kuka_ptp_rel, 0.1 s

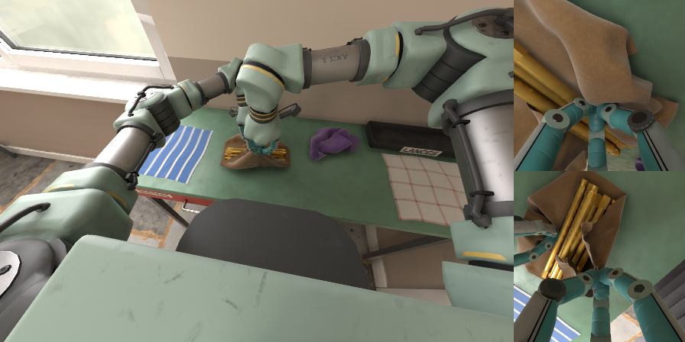R joints 105 6 -97 107 -118 98 65, 427 56 865, 18 2 -98, -98 -11 -18, 0, tips 0 -7 148, 7 3 149, -2 4 148. L joints 78 20 -79 62 -119 117 5, 544 97 758, -33 -25 -91, 94 0 -34, 0, tips 0 3 147, 6 -4 148, -4 -6 147. Torso joints 225. Base. Head 10 56. Camera 97 13 1248, 55 10 -83, 17 -99 0

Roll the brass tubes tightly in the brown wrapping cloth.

R: PTP_REL {A1 -0.79, A2 -0.15, A3 0.00, A4 0.59, A5 0.21, A6 -0.03, A7 0.70}
R: GRIP(52.4)
L: GRIP(52.2)
